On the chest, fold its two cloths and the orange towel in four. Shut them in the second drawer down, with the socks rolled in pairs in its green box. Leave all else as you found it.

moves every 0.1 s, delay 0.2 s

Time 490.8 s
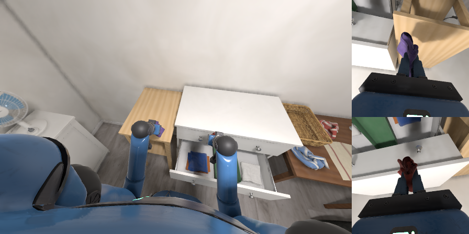C552 R554652330511582556402500520016e554655238 L471651349511582556402499520012e450655256 E511552

hold
B500498500
B500497500
B500496500
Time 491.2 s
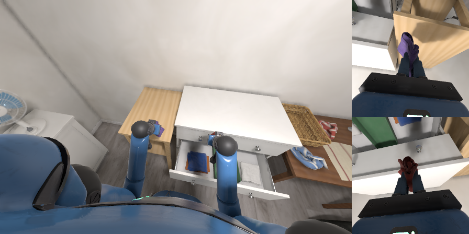C552 R555651330512582556402500520016e557655237 L472651348512582556402500520012e452655256 E511552

B500496500
B500496500
B500495500
B500495500
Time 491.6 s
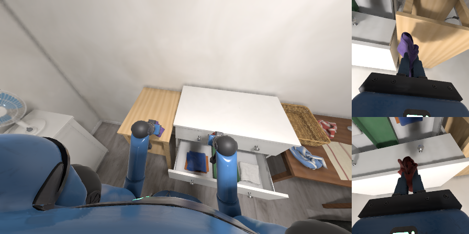C552 R554652330511582556402500520016e555655237 L471651349511582556402500520012e451655256 E511552

B500494500
B500493500
B500493500
B500493500
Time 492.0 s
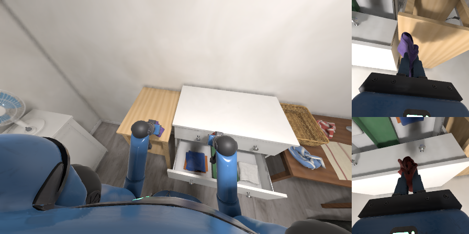C552 R555652330511582556402500520016e556655237 L471651349511582556402500520012e451655256 E511552

B500492500
B500492500
B500492500
B500491500
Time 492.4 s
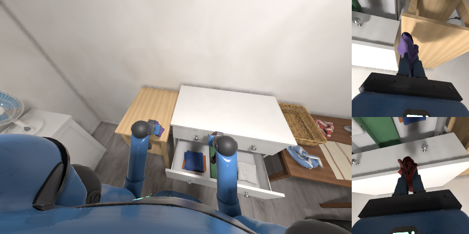C552 R555652330511582556402500520016e556655237 L471651349511582556402500520012e451655256 E511552

B499490500
B499490500
B500490500
B501490500
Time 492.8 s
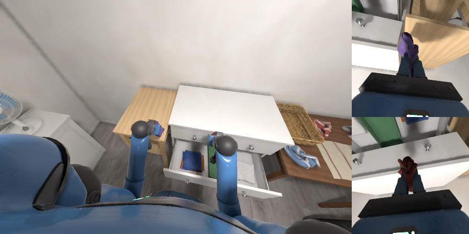C552 R555652330511582556402500520016e556655237 L471651348511582556402500520012e451655256 E511552

B500490500
B500490500
B500489500
B500489500
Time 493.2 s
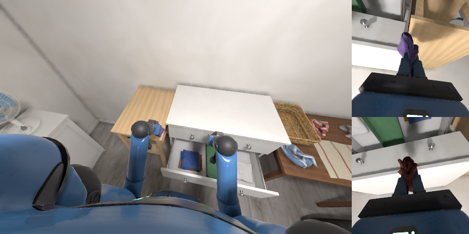C552 R555652330511582556402500520016e556655237 L471651348511582556402500520012e452655256 E511552

B500489500
B500489500
B500489500
B500490500
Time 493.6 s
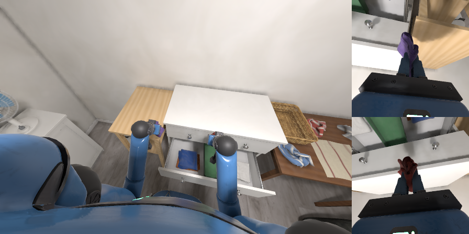C552 R555652330511582556402500520016e556655237 L471651349511582556402500520012e452655256 E511552

B500490500
B500490500
B500490500
B500490500
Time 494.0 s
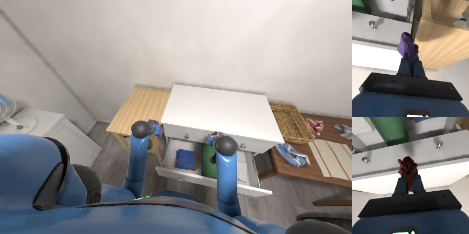C552 R555652330511582556402500520016e556655237 L471651349511582556402500520012e451655256 E511552

B500490500
B500490500
B500490500
B500491500
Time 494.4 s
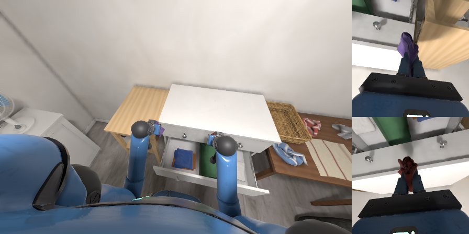C552 R555652330511582556402500520016e556655237 L471651349511582556402500520012e451655256 E511552

B500492500
B500492500
B500492500
B499493500
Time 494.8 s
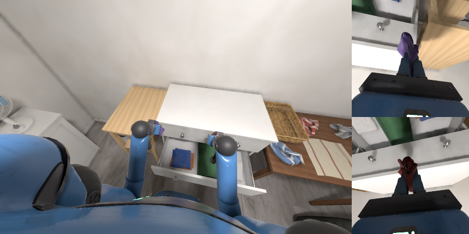C552 R555652330511582556402500520016e556655237 L471651349511582556402500520012e451655256 E511552

B499493499
B500494499
B501494500
B500495501
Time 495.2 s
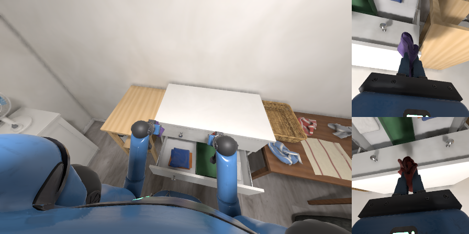C552 R555652330511582556402500520016e556655237 L471651348511582556402500520012e451655256 E511552

B500495500
B500496500
B500496500
hold
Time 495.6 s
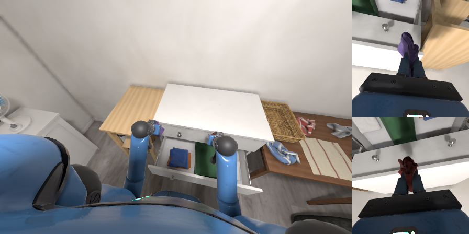C552 R555652330511582556402500520016e556655237 L471651348511582556402500520012e451655256 E511552

B500498500
hold
B500498500
hold
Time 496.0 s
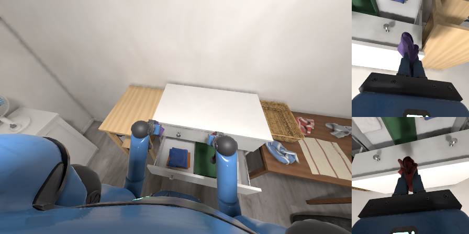C552 R555652330511582556402500520016e556655237 L471651349511582556402500520012e451655256 E511552

B500495500
B500486500
B500474500
B500463500
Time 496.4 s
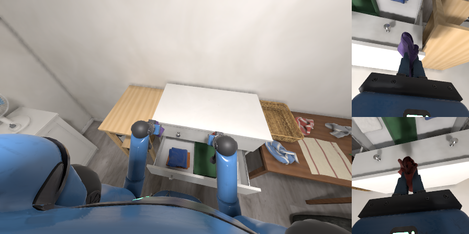C552 R555652330512582556402500520016e556655237 L472651348511582556402500520012e452655256 E511552

B500455500
B500450499
B500449499
B499451500
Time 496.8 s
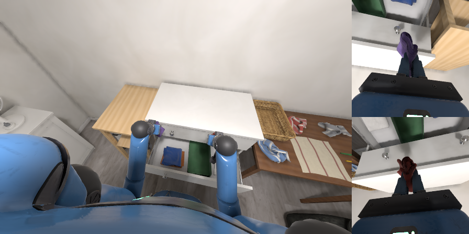C552 R555652330512582556402500520016e556655237 L472651348512582556402500520012e452655256 E511552

B499456500
B500462500
B500471500
B500483500
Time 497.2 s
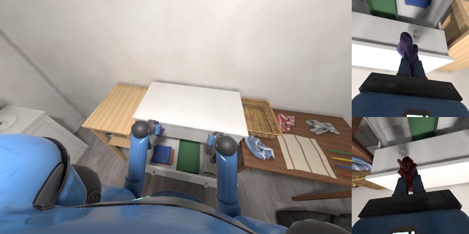C552 R554652330511582556402500520016e555655237 L471651349511582556402500520012e450655256 E511552

hold
hold
hold
hold
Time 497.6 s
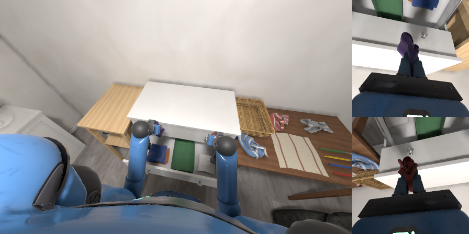C552 R554652330511582556402499520016e554655237 L471651349511582556402499520012e449655256 E511552

hold
hold
hold
hold
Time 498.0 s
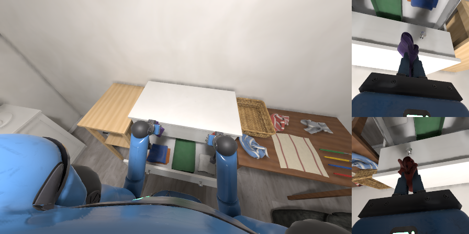C552 R555652330512582556402500520016e556655237 L472651349511582556402500520012e452655256 E511552

hold
hold
R500501500 L500501500
R501507500e500507500 L501506500e500507500
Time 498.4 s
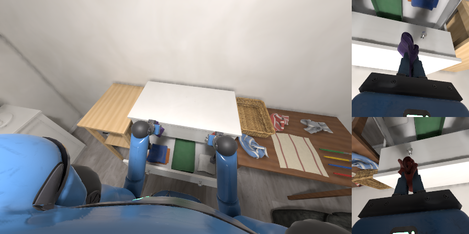C552 R555652330511582556402500520016e556655237 L471651349511582556402500520012e451655256 E511552

R501515499e500516500 L501514499e500516501
R500521500e500521499 L500521500e500521499
R499525501e500521496 L499525500e499520496
R499524500e500520496 L499525500e499520496
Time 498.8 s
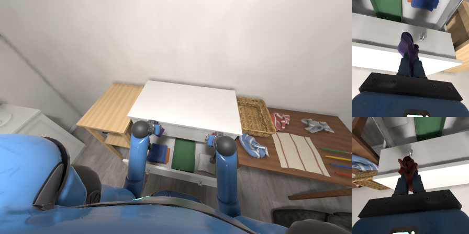C552 R555652330511582556402500520016e556655237 L471651349511582556402500520012e451655256 E511552

R500521499e500520498 L500522500e500520498
R501518499e500520501 L500518500e500520501
R500518500e500520501 L500518500e500520501
R500519500e500520501 L500519500e500520501
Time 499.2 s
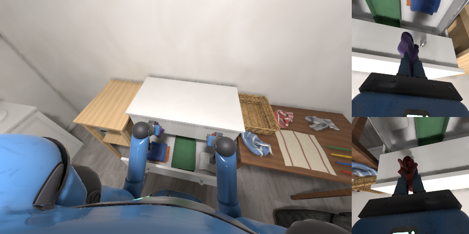C552 R555653330511582556402500520016e556655236 L471653349511582556402500520012e451655254 E511552

R500518500e500520502 L500517500e500520502
R500511500e499518505 L500511499e501518505
hold
R500500500 L500500500
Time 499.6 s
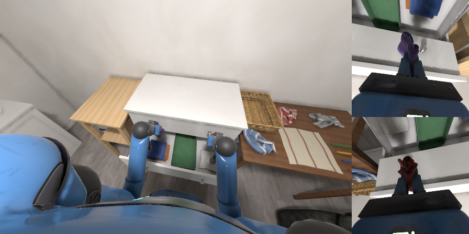C552 R555653330511582556402500520016e556656237 L471652349511582556402500520012e451656256 E511552

hold
hold
hold
hold
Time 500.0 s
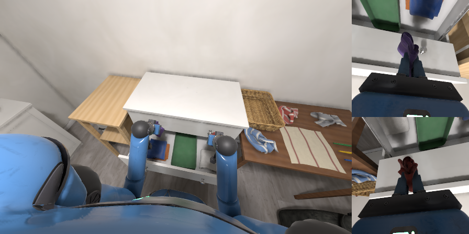C552 R555651330511582556402500520016e556655237 L471651349511582556402500520012e451655256 E511552

hold
L506509499498500498500
L514520498496502496500
L521531497494503493500
L527538497493504491500
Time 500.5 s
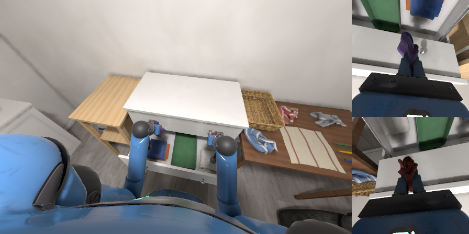C552 R555652330511582556402500520016e556655237 L472653348512582555402501520012e451655256 E511552

L530541497492504491500
L531541497492504491500
L531540497492504490500
L532539497492504490500
